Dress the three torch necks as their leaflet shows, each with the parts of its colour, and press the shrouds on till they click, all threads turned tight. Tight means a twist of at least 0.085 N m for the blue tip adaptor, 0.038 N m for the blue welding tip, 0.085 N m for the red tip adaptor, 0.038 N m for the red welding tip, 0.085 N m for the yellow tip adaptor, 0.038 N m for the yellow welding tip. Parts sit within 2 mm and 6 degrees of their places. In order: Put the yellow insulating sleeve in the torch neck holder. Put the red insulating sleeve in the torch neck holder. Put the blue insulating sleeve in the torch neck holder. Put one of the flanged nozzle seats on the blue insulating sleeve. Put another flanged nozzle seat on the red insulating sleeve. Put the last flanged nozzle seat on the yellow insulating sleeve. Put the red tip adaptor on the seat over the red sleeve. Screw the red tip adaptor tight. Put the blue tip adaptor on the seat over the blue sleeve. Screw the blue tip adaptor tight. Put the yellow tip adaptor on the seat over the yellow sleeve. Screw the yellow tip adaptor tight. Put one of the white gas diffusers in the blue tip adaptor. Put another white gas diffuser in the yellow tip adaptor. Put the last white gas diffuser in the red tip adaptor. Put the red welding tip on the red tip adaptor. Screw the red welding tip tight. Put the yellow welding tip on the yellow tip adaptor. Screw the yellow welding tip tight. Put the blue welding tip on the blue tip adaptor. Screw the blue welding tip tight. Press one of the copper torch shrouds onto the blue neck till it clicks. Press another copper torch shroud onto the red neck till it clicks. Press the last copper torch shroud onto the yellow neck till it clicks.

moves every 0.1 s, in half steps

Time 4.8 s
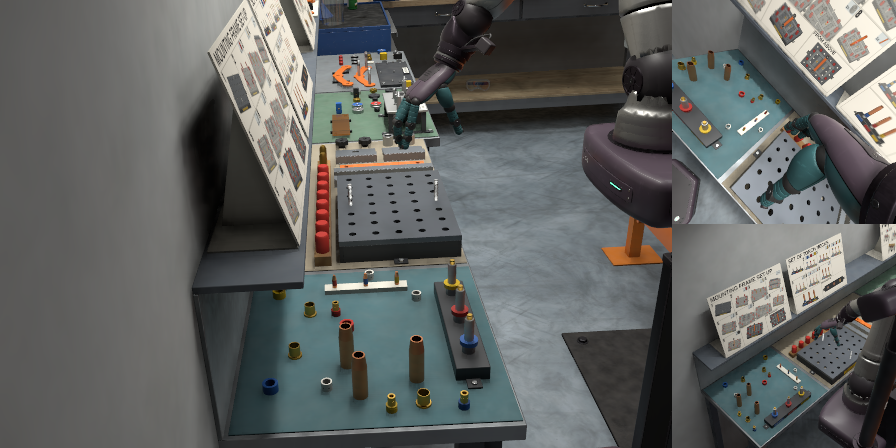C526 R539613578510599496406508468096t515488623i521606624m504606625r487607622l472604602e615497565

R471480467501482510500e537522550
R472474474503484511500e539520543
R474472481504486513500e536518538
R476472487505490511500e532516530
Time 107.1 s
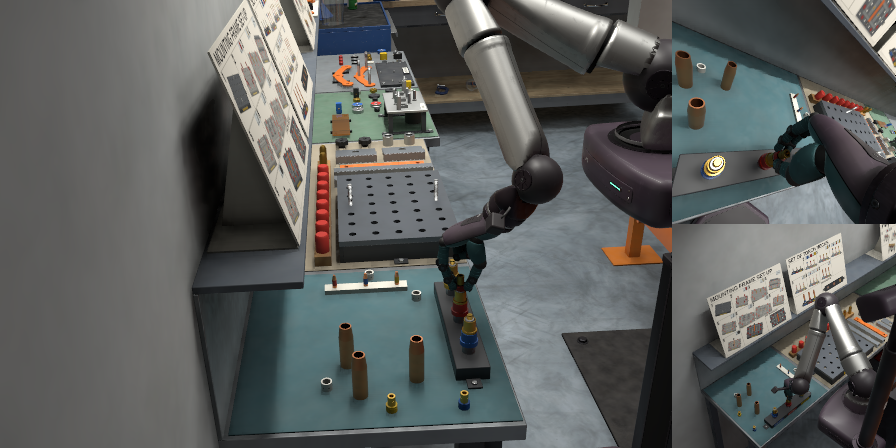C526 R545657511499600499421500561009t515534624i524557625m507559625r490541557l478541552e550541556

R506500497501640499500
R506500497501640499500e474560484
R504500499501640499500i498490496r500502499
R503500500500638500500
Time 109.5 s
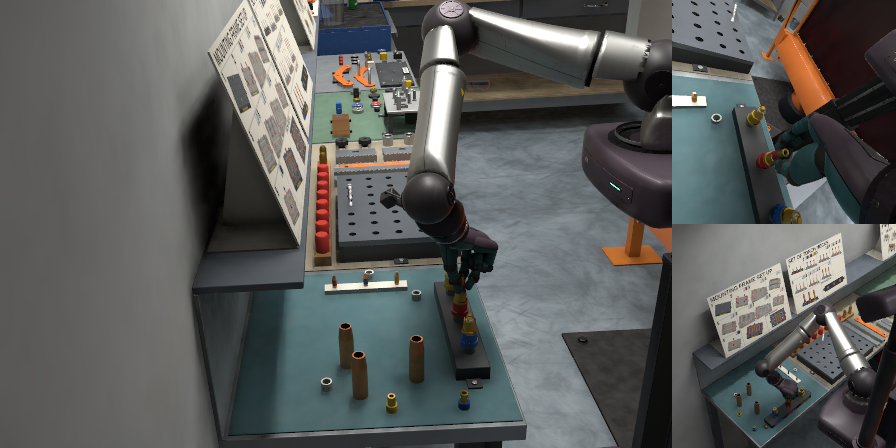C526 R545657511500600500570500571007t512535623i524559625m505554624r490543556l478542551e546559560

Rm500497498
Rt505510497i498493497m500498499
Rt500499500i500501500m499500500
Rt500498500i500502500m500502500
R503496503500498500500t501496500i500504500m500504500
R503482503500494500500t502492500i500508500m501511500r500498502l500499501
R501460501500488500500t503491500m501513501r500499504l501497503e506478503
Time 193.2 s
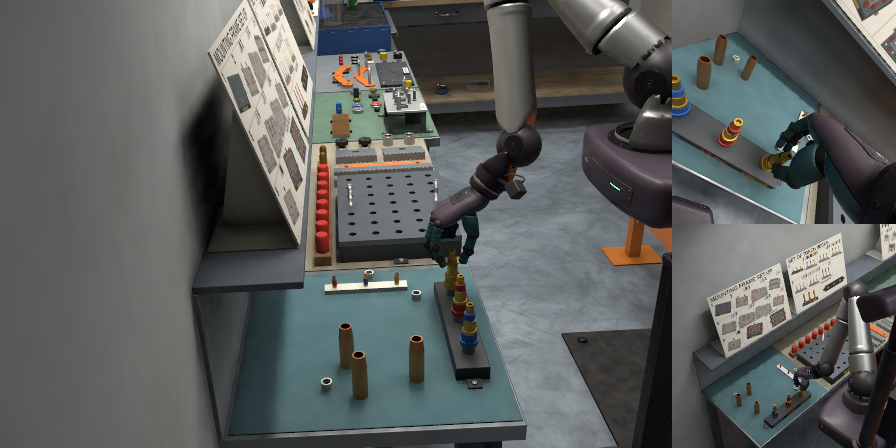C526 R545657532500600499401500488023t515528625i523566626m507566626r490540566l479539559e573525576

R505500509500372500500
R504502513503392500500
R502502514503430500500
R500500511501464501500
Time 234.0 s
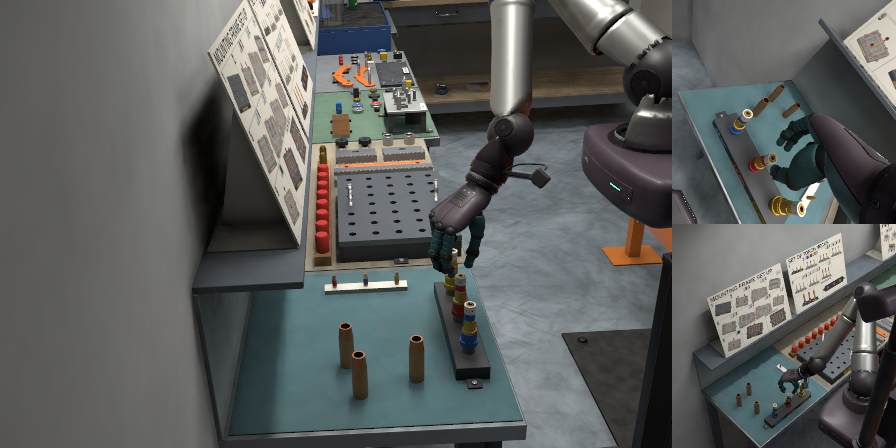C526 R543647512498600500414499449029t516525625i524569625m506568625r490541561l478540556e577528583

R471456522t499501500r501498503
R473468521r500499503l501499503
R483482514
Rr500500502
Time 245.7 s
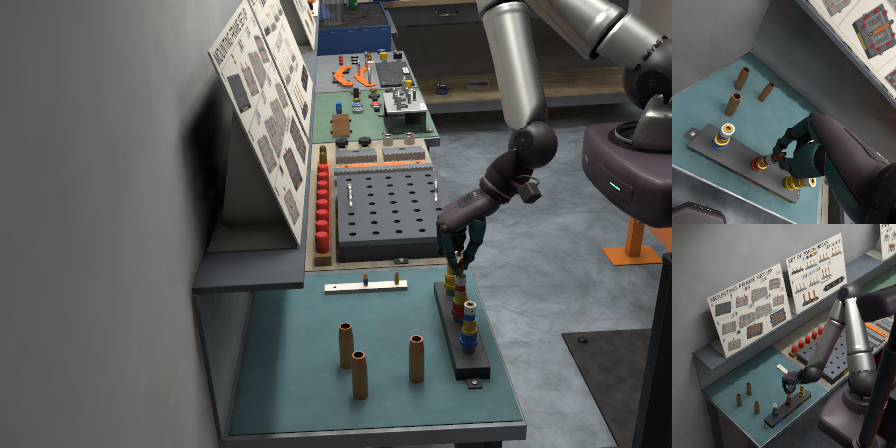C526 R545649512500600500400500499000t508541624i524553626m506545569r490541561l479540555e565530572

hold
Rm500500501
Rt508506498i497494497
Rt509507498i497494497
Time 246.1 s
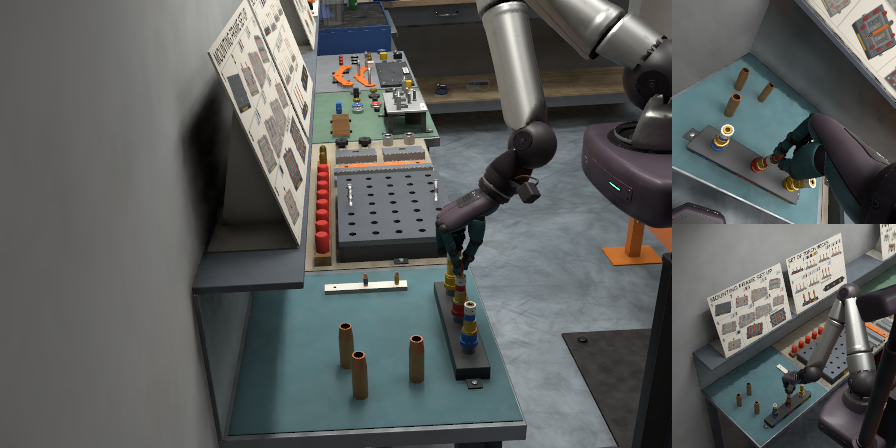C526 R544649512500600500400500499000t509539624i522552626m506545570r490541562l478540555e565530572

Rt510507497i497494497
Rt510508497i497493497r500500501
Rt510509497i498493497
R507500502
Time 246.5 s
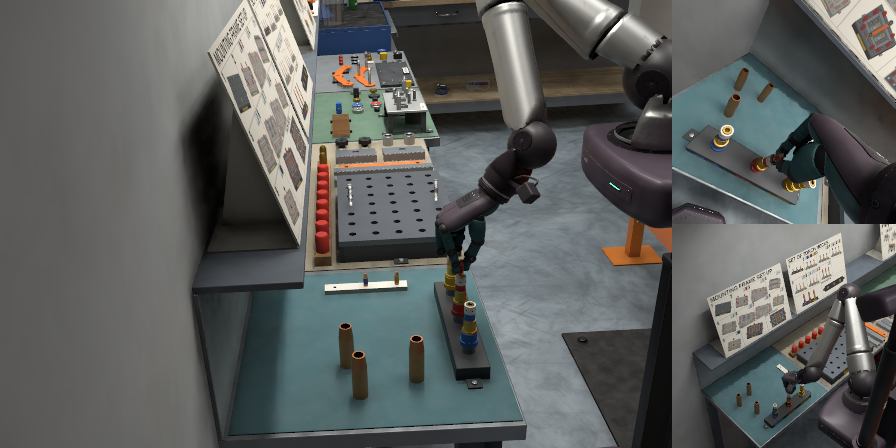C526 R544649512500600500400500499000t512536624i517553626m506545570r490541562l478540556e565530572

Rt506500500i499503500
Rt505497500i499506500
Ri499507500
Rt499498499i501505499
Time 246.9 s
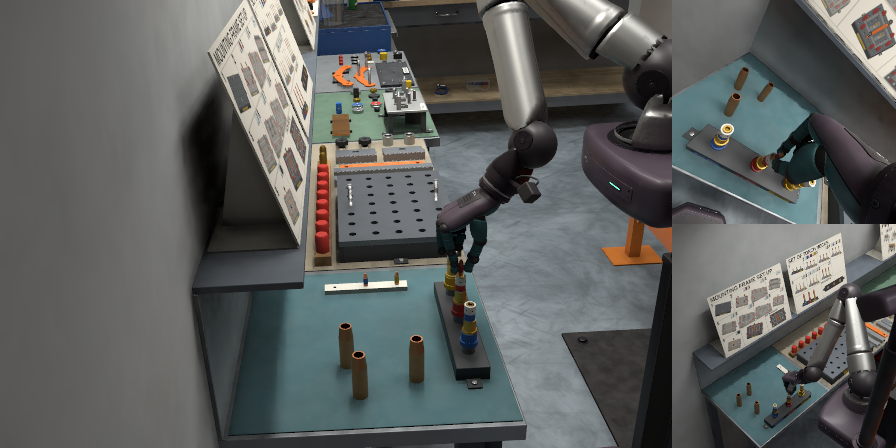C526 R545649512500600500400500499002t517534625i516556627m506545570r490541563l478540556e565530572

Rt493500500i506502499
Rt488503500i509498500
Rt489505500i509496500
Rt495506499i504494499
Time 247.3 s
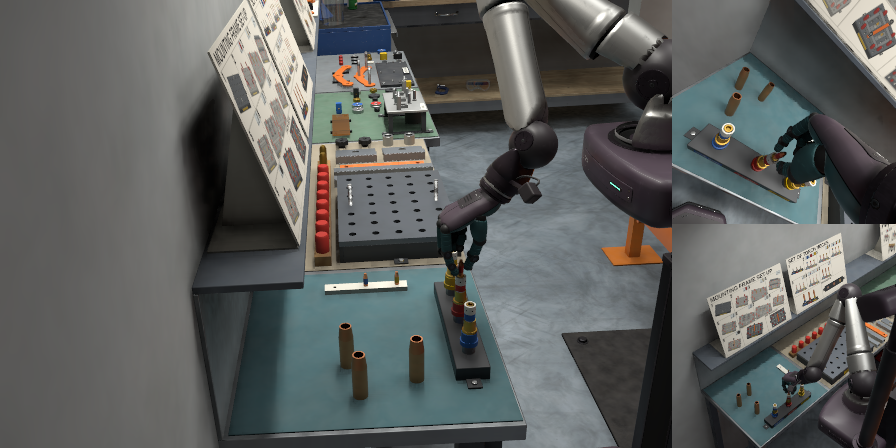C526 R545649512500600500400500499003t509534625i523558626m506545570r490541563l478540556e565530572

Rt503508499i499492498
Rt508510499i495490498
Rt510506499
hold
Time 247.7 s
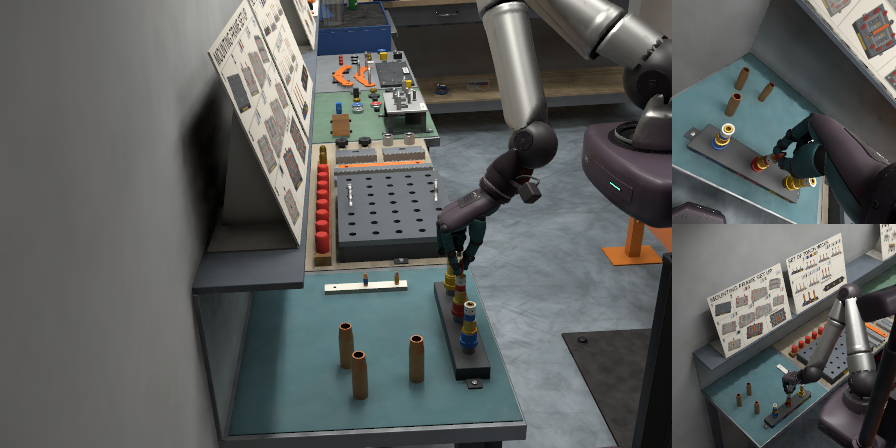C526 R545649512500600500400500499000t508541624i523553626m506545570r490541563l478540556e565530572

Ri497494498
Rt508506498i497493497
hold
Rt508507497i497492496
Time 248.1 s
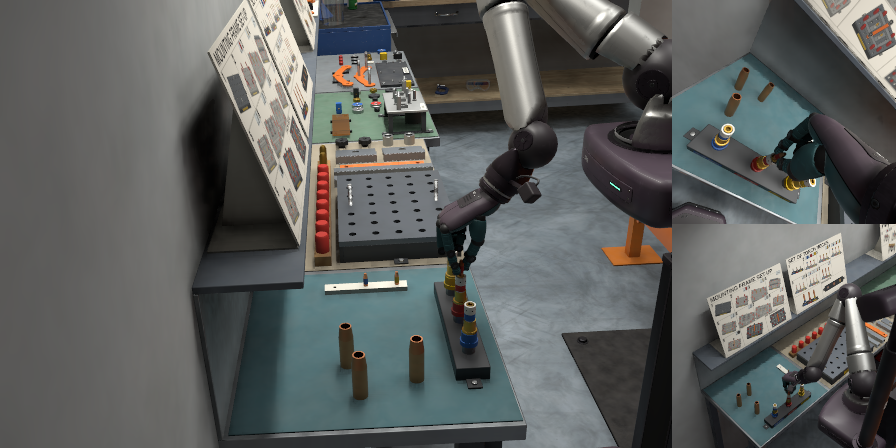C526 R545649512500600500400500499000t511539624i521554627m506545570r490541563l478540556e565530572

Rt508508497i497491496
hold
Rt507509497
Rt504499500i499500500
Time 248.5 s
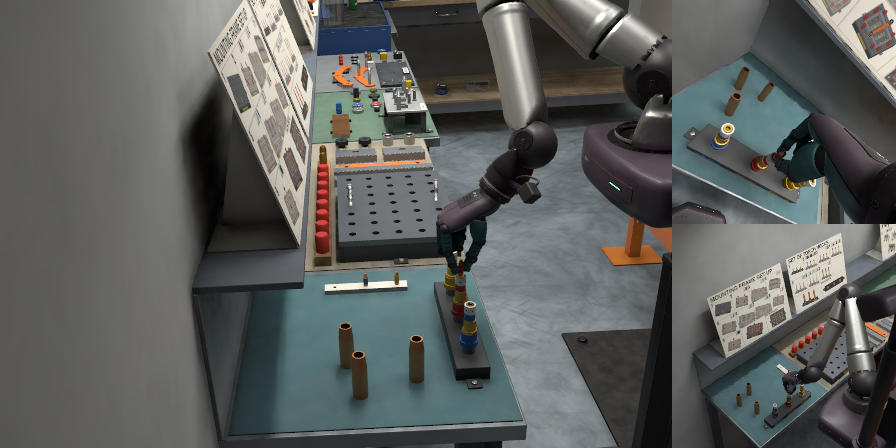C526 R545649512500600500400500499000t514537624i517556626m506545570r490541563l478540556e565530572

Rt503497500i499502500
Rt503495500i499504500
Rt500496500
Rt495498500i504502500
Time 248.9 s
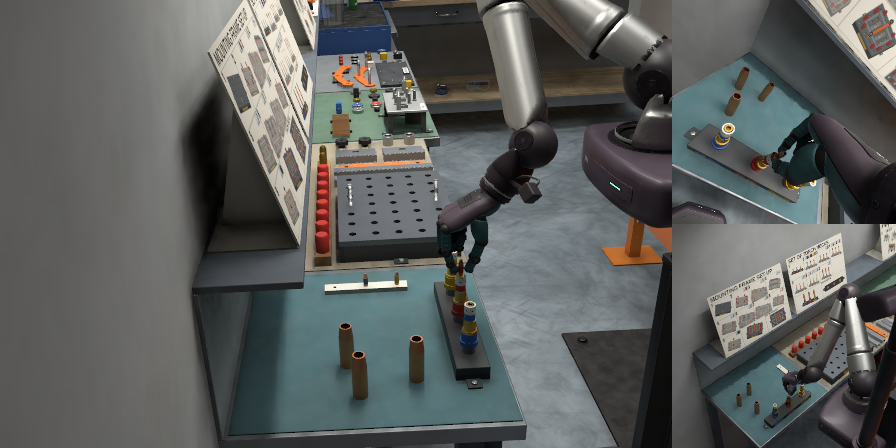C526 R545649512500600500400500499003t517534624i516558626m506545570r490541563l478540556e565530572

Rt490502500i508499500
Rt489505500i510496500
Rt493506500i507494500
Rt500507500i501493499
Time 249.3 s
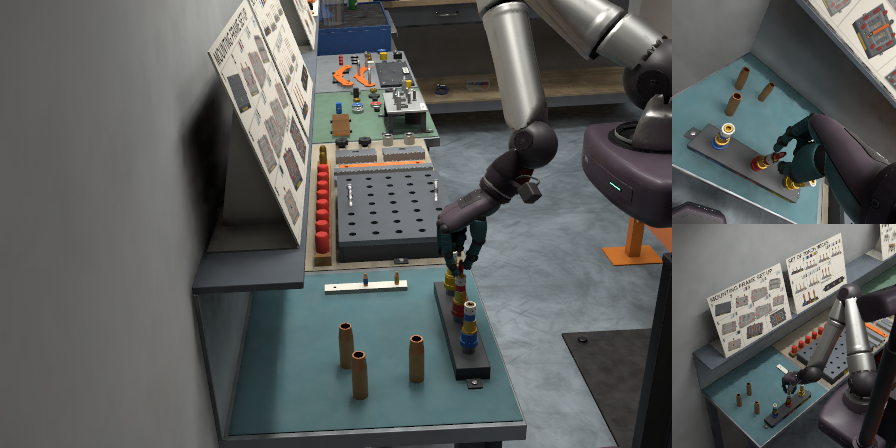C526 R545649512500600500400500499000t506536624i526556626m506545570r490541563l478540556e565530572

Rt506509499i496490498
Rt509510498i495490497
Rt508505499i496493498
hold
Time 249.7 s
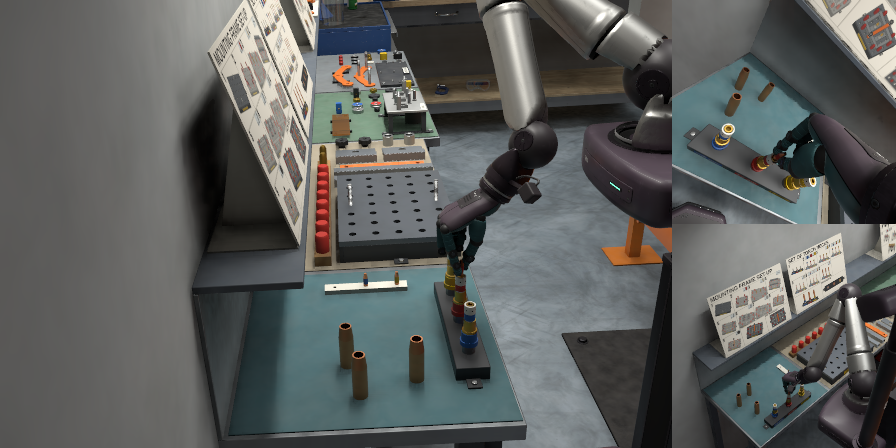C526 R545649512500600500400500499000t509541624i523553626m506545570r490541563l478540556e565530572

Rt508505499i497493497
Rt508506498i497493497
Rt508507497
Rt508508497i497491496
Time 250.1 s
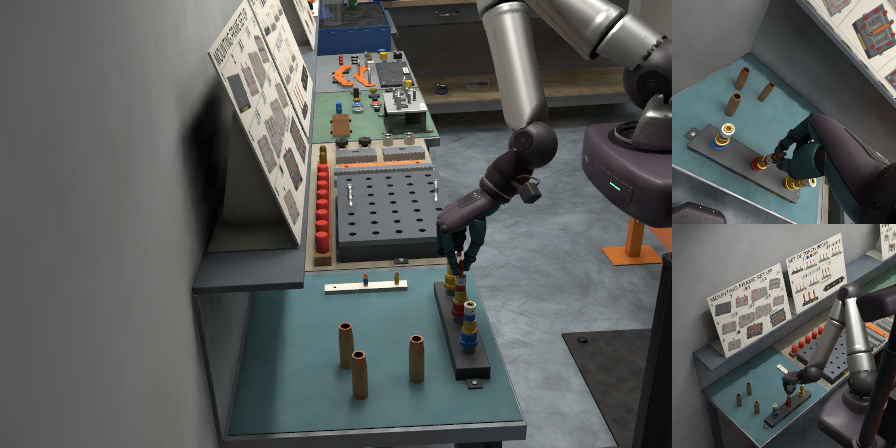C526 R545649512500600500400500499000t511538624i521555627m506545570r490541563l478540556e565530572

Rt508508497i497490496
hold
Rt506510497
Rt503499500i499501500
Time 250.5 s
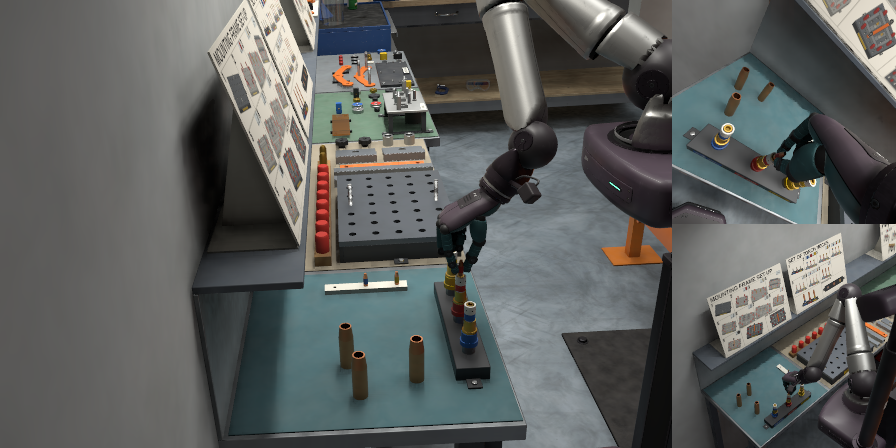C526 R545649512500600500400500499000t515537625i516555626m506545570r490541563l478540556e565530572

Rt503496500i500504500
Rt502495500i500504500
Rt498497499i503503499
Rt492500500i507500500
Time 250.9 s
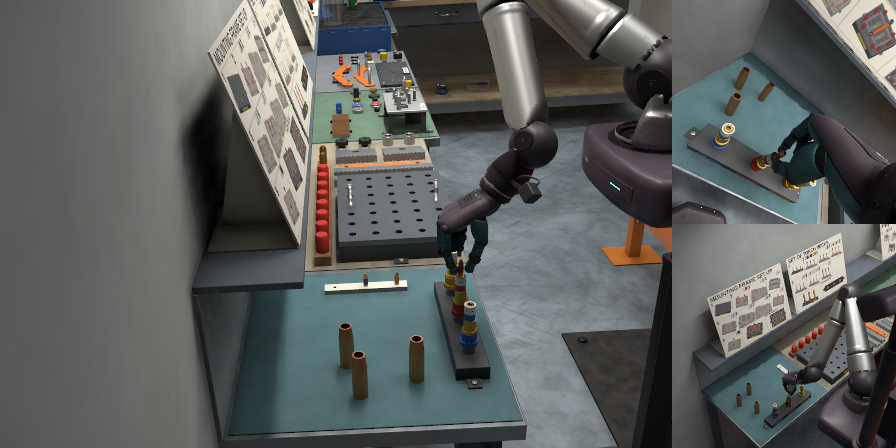C526 R545649512500600500400500499004t517533625i516559626m506545570r490541563l478540556e565530572

Rt489504500i510497500
Rt490505500i508495500
Rt497507499i503493499
Rt504508499i497492498
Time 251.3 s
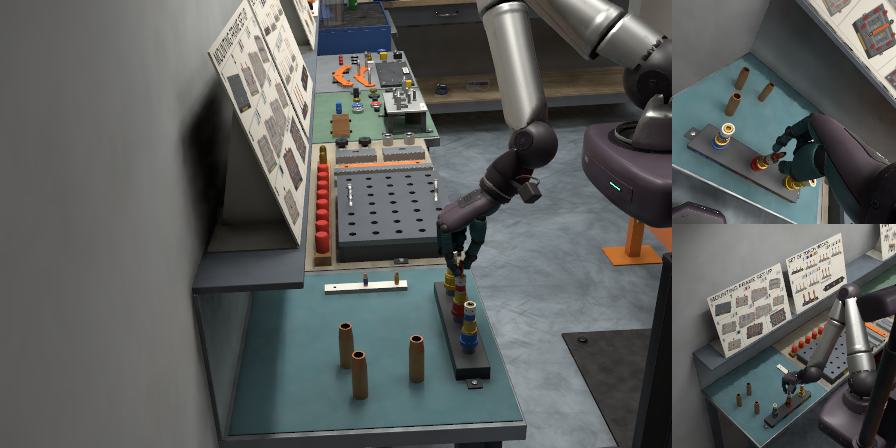C526 R545649512500600500400500499000t505537624i527555626m506545570r490541563l478540556e565530572

Rt508510499i495490498
Rt509505499i496493498
hold
Rt508505499i497494497
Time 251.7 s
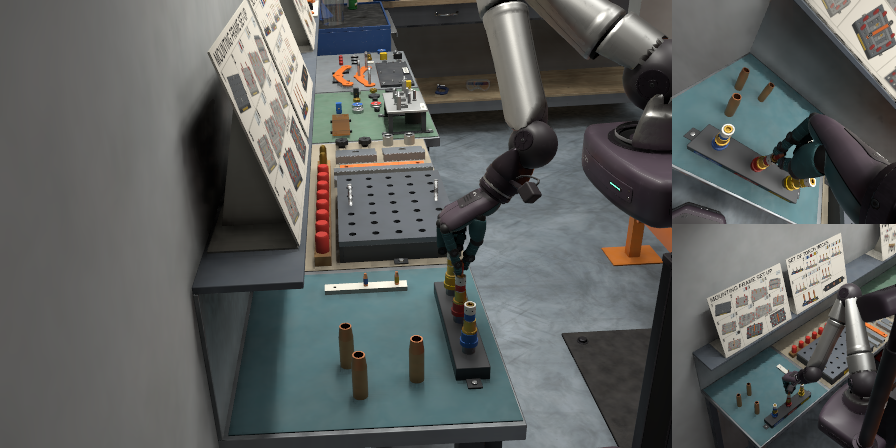C526 R545649512500600500400500499000t509540624i523552626m506545570r490541563l478540556e565530572

Rt508506498i497494497
Rt509507498i497494497
Ri497494497
Rt510509497i497494497
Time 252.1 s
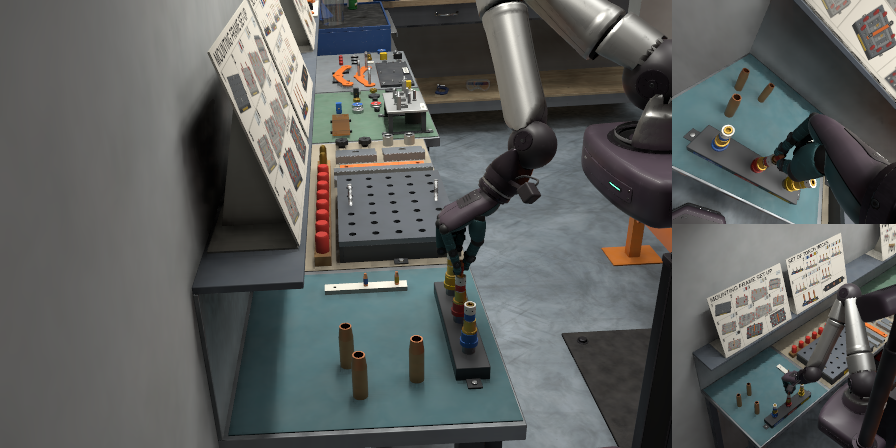C526 R544649512500600500400500499000t509537624i520552626m506545570r490541563l478540556e565530572

Ri497493497
hold
Rt505500500i498503500
Rt504498499i499505500
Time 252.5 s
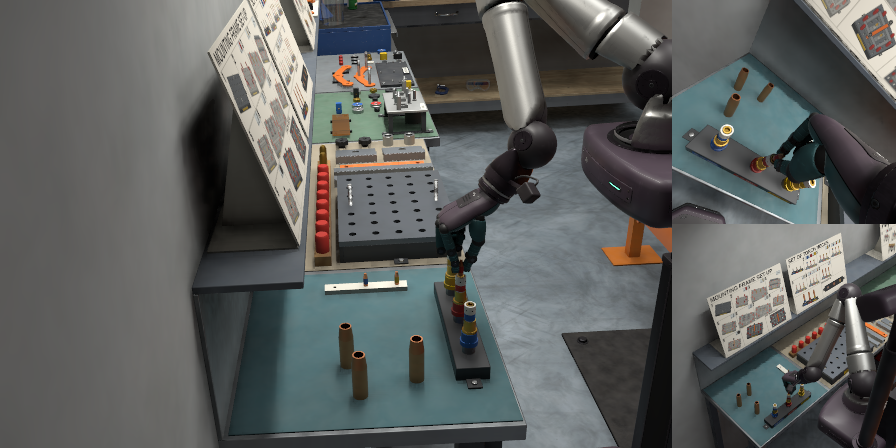C526 R544649512500600500400500499000t514535625i516553626m506545570r490541563l478540556e565530572

Rt503497499i499507500
Rt500497499i501505499
Rt494499500i505503499
Rt490502500i509499499
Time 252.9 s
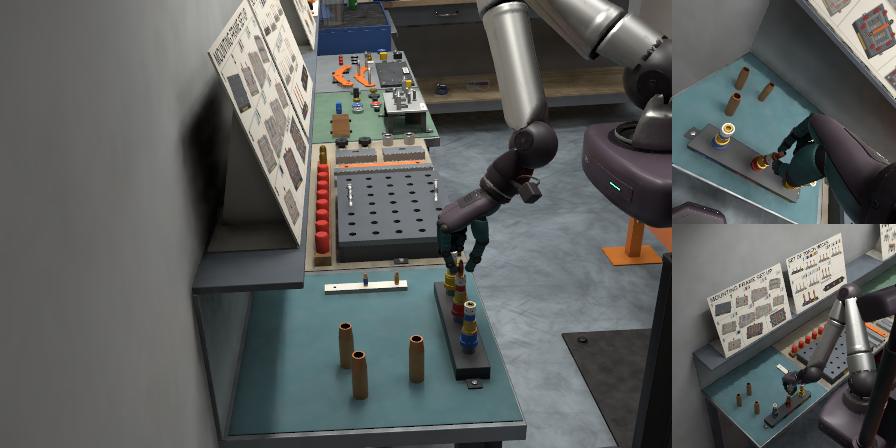C526 R545649512500600500400500499005t515532624i517559626m506545570r490541563l478540556e565530572

Rt490505500i510496500
Rt495507500i506494500
Rt502508499i500492499
Rt507510499i495490498
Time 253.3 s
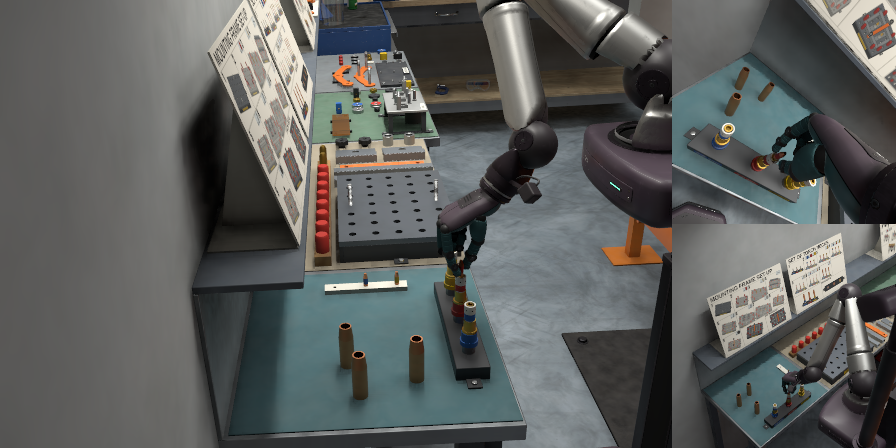C526 R545649512500600500400500499000t506539624i526554626m506545570r490541563l478540556e565530572

Rt508509498i495490497
Rt508504500i496494498
Rt508504499
Rt508505499i497494497
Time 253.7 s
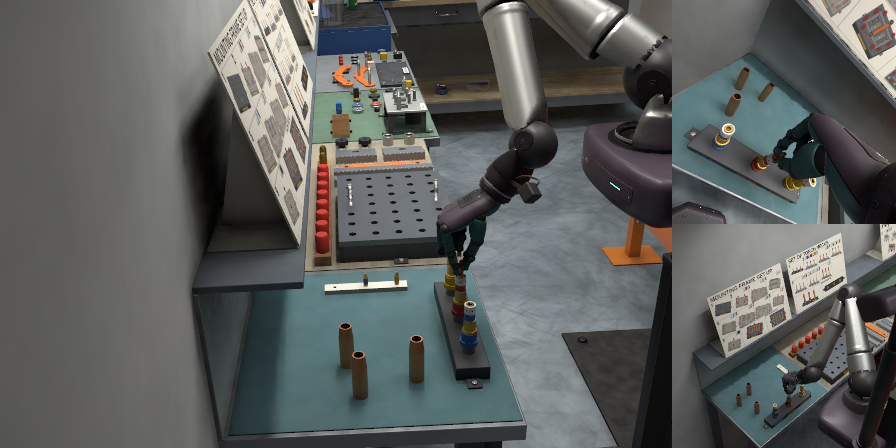C526 R545649512500600500400500499000t509540624i523553626m506545570r490541563l478540556e565530572

Rt508506498i497493497
Ri497492496
Rt508508497i497491497
Ri497491497
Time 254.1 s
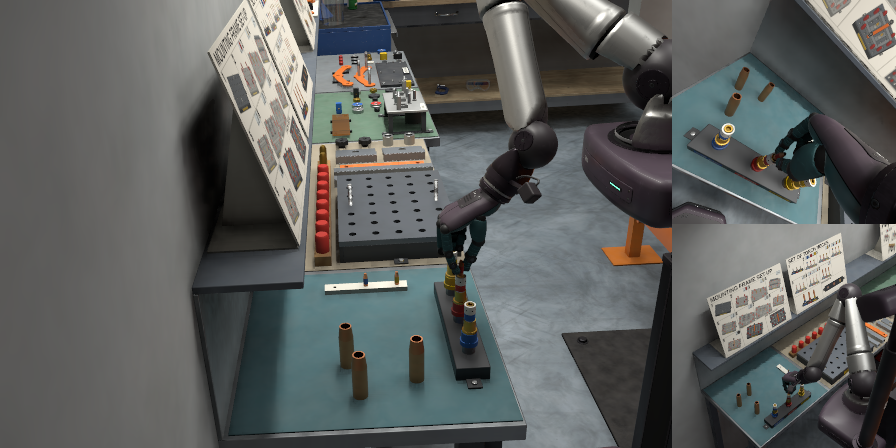C526 R545649512500600500400500499000t512538624i520555626m506545570r490541563l478540556e565530572

Ri498490497
Rt506509496
Rt504498500i499501500
Rt503495500i499504500
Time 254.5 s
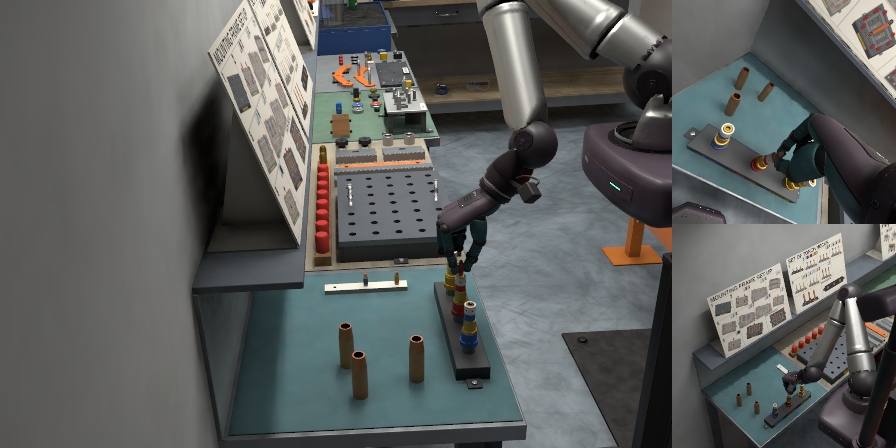C526 R545649512500600500400500499000t515537624i516556626m506545570r490541563l478540556e565530572

Rt502495500
Rt496497500i503503499
Rt491501500i508500500
Rt488504500i510497500
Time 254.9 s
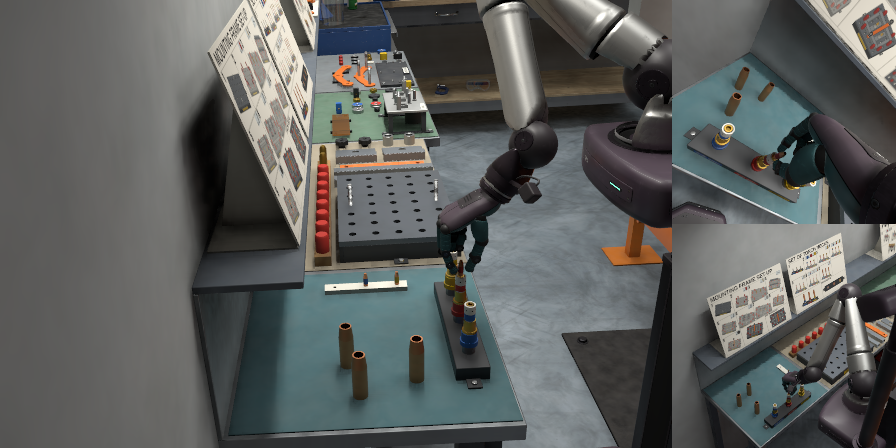C526 R545649512500600500400500499005t515532624i517559626m506545570r490541563l478540556e565530572

Rt492506500i508495500
Rt499507500i502493499
Rt506509499i497491498
Rt509510498i495489497
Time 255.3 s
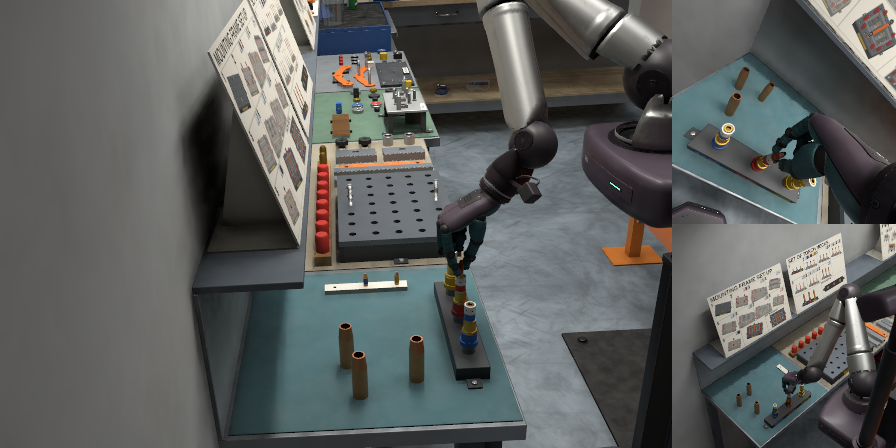C526 R545649512500600500400500499000t508540624i525553626m506545570r490541563l478540556e565530572

Rt508505499i496493498
hold
Rt508505498i497494497
Ri497493497
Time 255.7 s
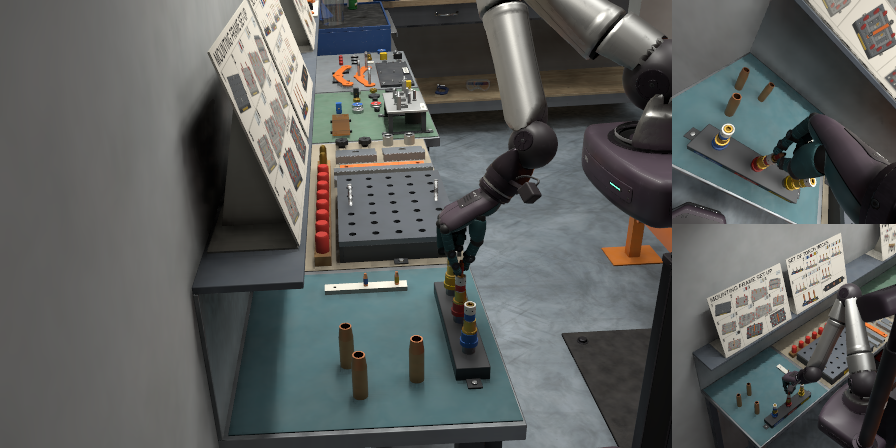C526 R545649512500600500400500499000t510539624i523553626m506545570r490541563l478540556e565530572

Rt508507498i496493497
Rt508507497
Rt508508497i497491496
hold
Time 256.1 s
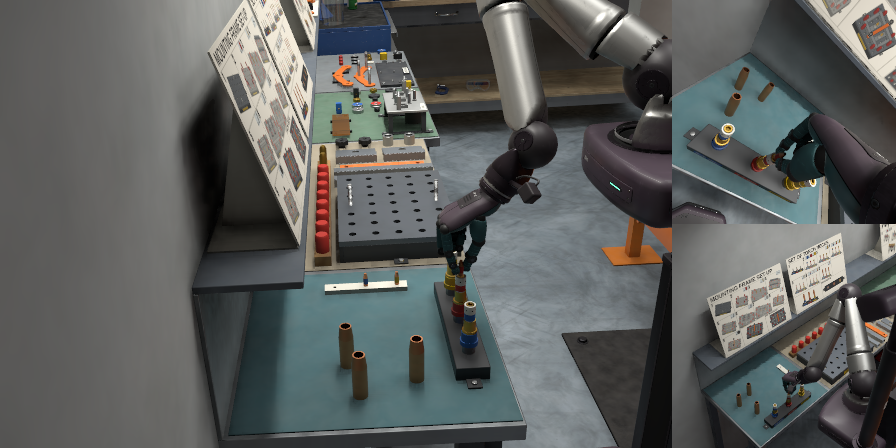C526 R545649512500600500400500499000t513537624i518555626m506545570r490541563l478540556e565530572

Rt507510497
Rt504499500i499501500
Rt504496500i499504500
Rt503495500i499504500
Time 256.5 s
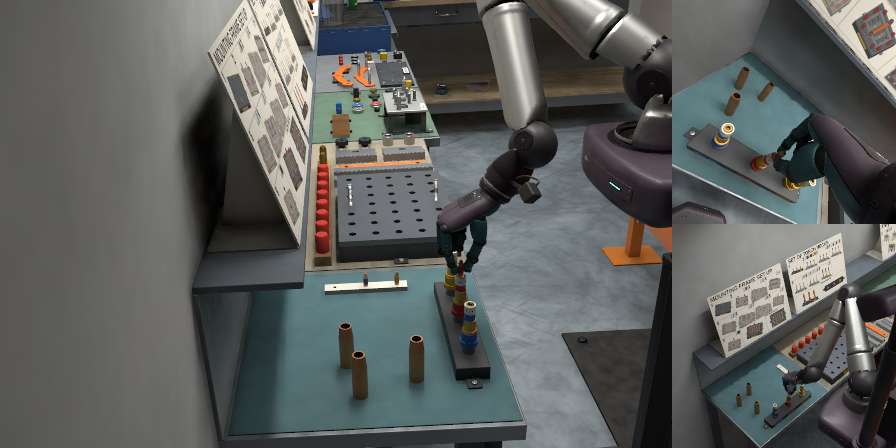C526 R545649512500600500400500499001t516535624i516557626m506545570r490541563l478540556e565530572

Rt498496500i501503500
Rt492499500i506500500
Rt489503500i510497500
Rt490506500i510495500
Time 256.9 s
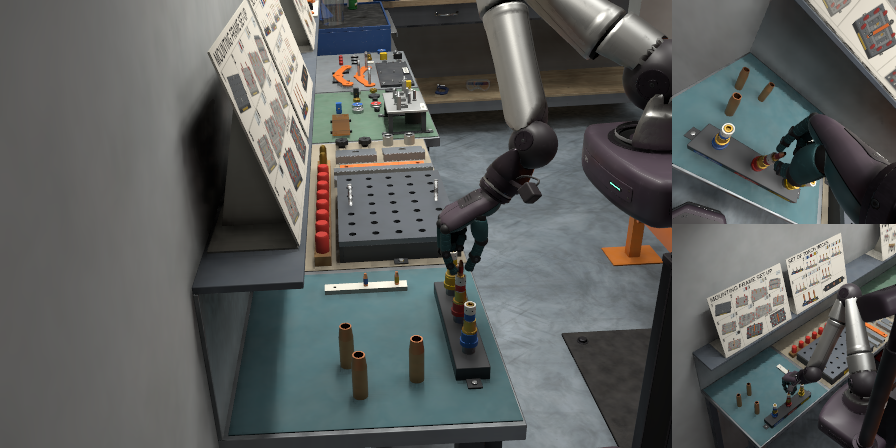C526 R545649512500600500400500499005t512532624i520559626m506545570r490541563l478540556e565530572

Rt496507499i504494499
Rt503508499i498492498
Rt508509498i495490497
Rt509506499i495493498
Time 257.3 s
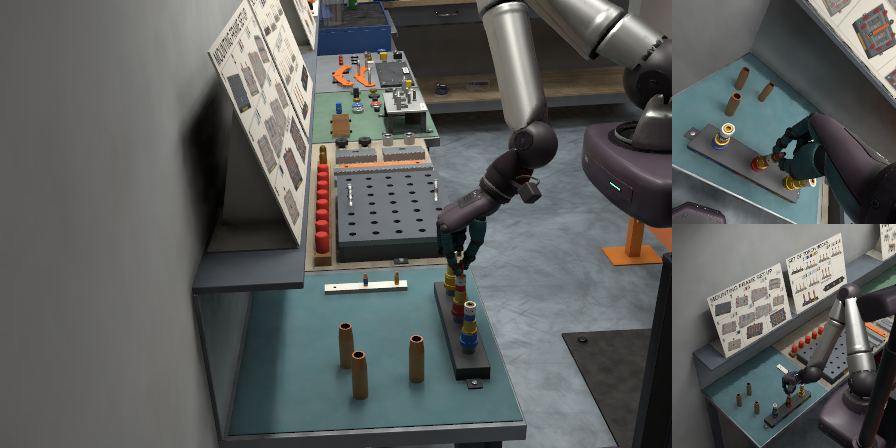C526 R545649512500600500400500499000t508540624i525552625m506545570r490541563l478540556e565530572

hold
hold
Rt507506499
Rt508506498i497492497
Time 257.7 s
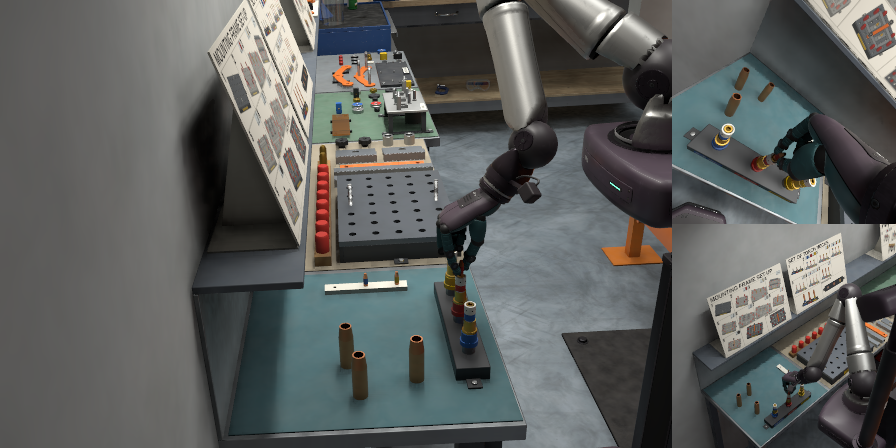C526 R545649512500600500400500499000t510539624i522554626m506545570r490541563l478540556e565530572

hold
Rt508507497i496491496
Rt508509497
hold
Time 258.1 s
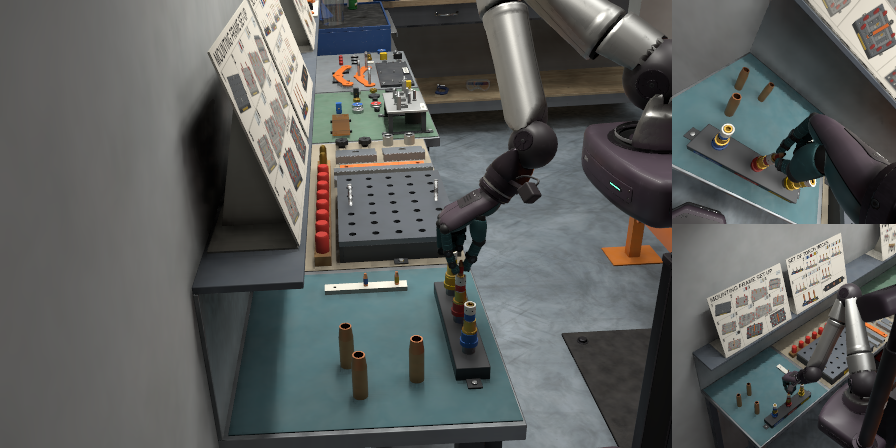C526 R545649512500600500400500499000t514537624i517555626m506545570r490541563l478540556e565530572

Rt503500500i499500500
Rt503497500i500502500
Rt503495500i500504500
Rt500496500
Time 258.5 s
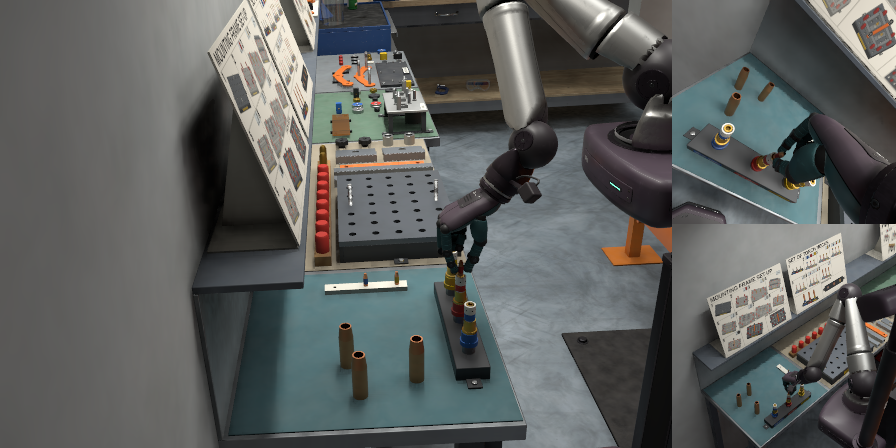C526 R545649512500600500400500499002t517534624i516558626m506545570r490541563l478540556e565530572

Rt495498500i504502500
Rt490502500i508499500
Rt489505500i510496500
Rt493506500i507494500
